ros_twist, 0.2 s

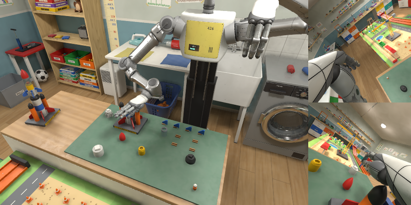R 624 -248 106, 44 -18 -88, 82 -33 47, 40, tips 30 105 101, 29 155 104, 4 166 110, -18 153 110. L 632 237 595, 0 0 -100, -100 0 0, 104, tips 9 10 133, 25 -112 135, 7 -113 135, -11 -113 131. Base. Camera 1328 197 830, -74 -32 -59, -39 92 -1

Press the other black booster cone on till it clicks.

right_twist: {linear: {x: -0.005, y: -0.136, z: 0.092}, angular: {x: -0.01, y: -0.02, z: -0.26}}
right_gripper: {position: 0.040}
right_thumb: {thumb_x: 0.000, thumb_y: 0.000, thumb_z: 0.000}
right_index: {index_x: 0.000, index_y: 0.000, index_z: 0.000}
right_middle: {middle_x: 0.000, middle_y: 0.000, middle_z: 0.000}
right_ring: {ring_x: 0.000, ring_y: 0.000, ring_z: 0.000}
left_twist: {linear: {x: -0.002, y: 0.002, z: 0.001}, angular: {x: 0.00, y: 0.00, z: 0.00}}
left_gripper: {position: 0.104}
left_thumb: {thumb_x: 0.000, thumb_y: 0.000, thumb_z: 0.000}
left_index: {index_x: 0.000, index_y: 0.000, index_z: 0.000}
left_middle: {middle_x: 0.000, middle_y: 0.000, middle_z: 0.000}
left_ring: {ring_x: 0.000, ring_y: 0.000, ring_z: 0.000}
cmd_vel: {linear: {x: 0.000, y: 0.000}, angular: {z: 0.00}}
